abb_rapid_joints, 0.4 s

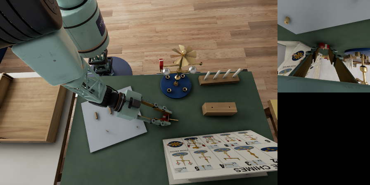R joints 70 68 123 125 66 -11, 520 -590 828, 86 -15 -50, 16 99 -1, 43. Torso joints 239. Camera 466 -801 1602, -10 41 -91, 99 3 -10
MoveAbsJ [69.6,68.2,122.5,124.7,66.0,-10.7], vmax, fine, tool0;
g_MoveTo 43.0;
Set_torso [239.0];

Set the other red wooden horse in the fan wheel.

MoveAbsJ [69.5,65.9,123.6,124.2,64.9,-10.1], vmax, fine, tool0;
g_MoveTo 32.3;
